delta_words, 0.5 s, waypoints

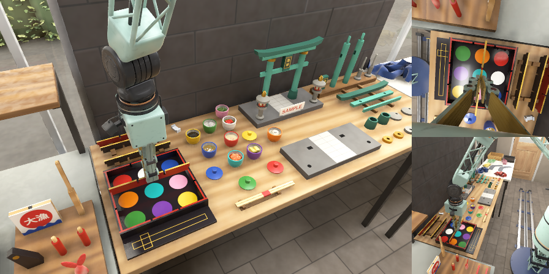R -147 586 513, -1 100 2, -43 -3 90, 4. Base. Camera 1468, 1 66 75, 100 -1 0

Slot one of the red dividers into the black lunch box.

R right 16 down 11 near 34 tipnear 1 tipright 1 close 4 B500500500
